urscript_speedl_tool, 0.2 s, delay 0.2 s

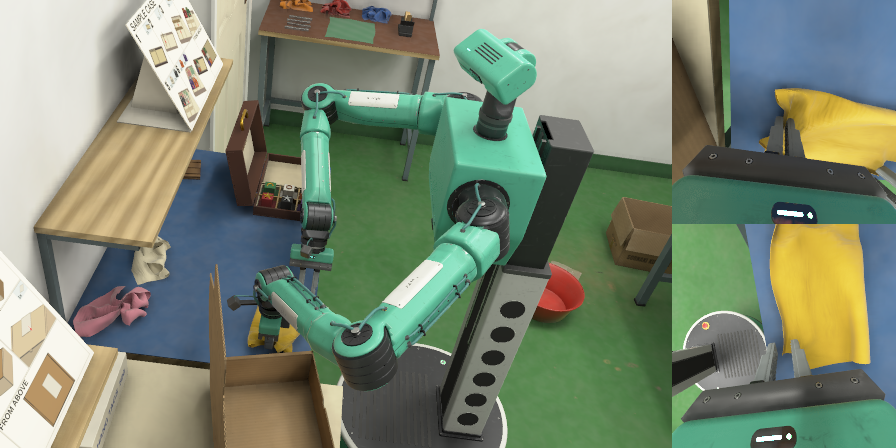R 75 1203 1264, -2 94 -34, -100 -1 5, 21. L -10 1214 1082, 0 100 5, 6 -5 100, 4. Base. Camera 2007, 8 61 79, 99 -13 0

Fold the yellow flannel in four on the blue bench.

speedl(in_tool([-0.002, 0.003, 0.003, 0.00, 0.00, 0.00]), a=5) # right
rq_move(206) # right
speedl(in_tool([0.000, 0.000, 0.000, 0.00, 0.00, 0.00]), a=5) # left
rq_move(243) # left
set_base([0.000, 0.000, 0.00])
